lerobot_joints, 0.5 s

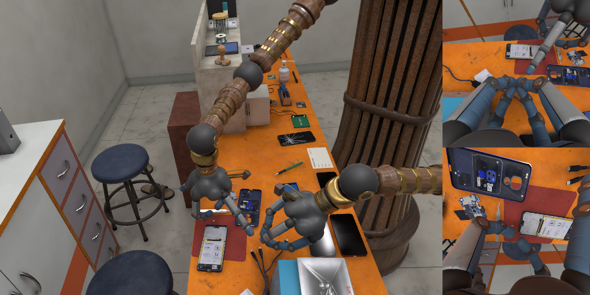R joints 13 57 -54 57 43 -96 26, 845 -115 58, 0 0 -100, 100 6 0, 14, tips 0 -16 163, 146 0 158, 0 17 163, -146 0 158. L joints 46 45 -74 92 56 -59 118, 831 94 105, 47 -53 -71, -20 -84 50, 5, tips 0 12 180, 13 0 179, 0 -13 179, -13 0 180. Torso joints 332. Camera 1246 441 820, -51 -62 -60, -72 69 -9
{"right_j1.pos": 13.1, "right_j2.pos": 57.2, "right_j3.pos": -54.0, "right_j4.pos": 56.6, "right_j5.pos": 43.2, "right_j6.pos": -96.4, "right_j7.pos": 26.4, "right_grip.pos": 7, "right_thumb_x.pos": 0.0, "right_thumb_y.pos": -16.5, "right_thumb_z.pos": 162.6, "right_index_x.pos": 145.7, "right_index_y.pos": 0.0, "right_index_z.pos": 157.8, "right_middle_x.pos": 0.0, "right_middle_y.pos": 16.7, "right_middle_z.pos": 162.6, "right_ring_x.pos": -145.7, "right_ring_y.pos": 0.0, "right_ring_z.pos": 157.9, "left_j1.pos": 45.6, "left_j2.pos": 45.5, "left_j3.pos": -73.5, "left_j4.pos": 91.8, "left_j5.pos": 56.2, "left_j6.pos": -59.0, "left_j7.pos": 118.4, "left_grip.pos": 3, "left_thumb_x.pos": 0.0, "left_thumb_y.pos": 12.1, "left_thumb_z.pos": 179.5, "left_index_x.pos": 13.1, "left_index_y.pos": 0.0, "left_index_z.pos": 179.5, "left_middle_x.pos": 0.0, "left_middle_y.pos": -12.8, "left_middle_z.pos": 179.2, "left_ring_x.pos": -13.0, "left_ring_y.pos": 0.0, "left_ring_z.pos": 179.6, "t1.pos": 332.2}

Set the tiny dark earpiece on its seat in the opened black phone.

{"right_j1.pos": 13.3, "right_j2.pos": 55.0, "right_j3.pos": -52.9, "right_j4.pos": 56.2, "right_j5.pos": 41.0, "right_j6.pos": -94.9, "right_j7.pos": 44.1, "right_grip.pos": 7, "right_thumb_x.pos": 0.0, "right_thumb_y.pos": -16.5, "right_thumb_z.pos": 162.6, "right_index_x.pos": 146.2, "right_index_y.pos": 0.0, "right_index_z.pos": 157.7, "right_middle_x.pos": 0.0, "right_middle_y.pos": 16.9, "right_middle_z.pos": 162.5, "right_ring_x.pos": -146.2, "right_ring_y.pos": 0.0, "right_ring_z.pos": 157.7, "left_j1.pos": 45.6, "left_j2.pos": 45.5, "left_j3.pos": -73.5, "left_j4.pos": 91.8, "left_j5.pos": 56.3, "left_j6.pos": -59.0, "left_j7.pos": 118.4, "left_grip.pos": 2, "left_thumb_x.pos": 0.0, "left_thumb_y.pos": 11.5, "left_thumb_z.pos": 179.3, "left_index_x.pos": 11.4, "left_index_y.pos": 0.0, "left_index_z.pos": 178.7, "left_middle_x.pos": 0.0, "left_middle_y.pos": -12.0, "left_middle_z.pos": 179.3, "left_ring_x.pos": -11.1, "left_ring_y.pos": 0.0, "left_ring_z.pos": 178.7, "t1.pos": 332.0}
